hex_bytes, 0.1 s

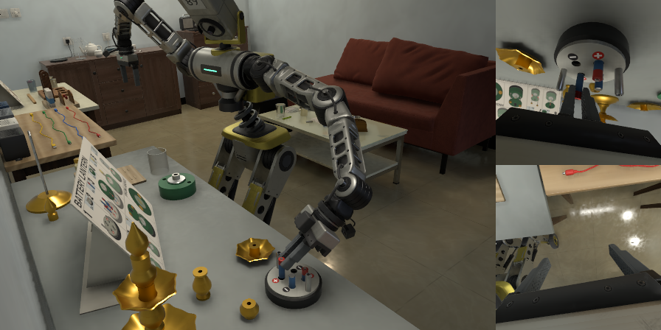R -543 339 1755, 0 100 0, -66 0 75, 110. L 51 540 694, -69 71 -13, 18 0 -98, 13. Base. Camera 614, -2 41 91, 100 6 0

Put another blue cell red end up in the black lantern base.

80080080080080080000080D805814800800800FFF800800800
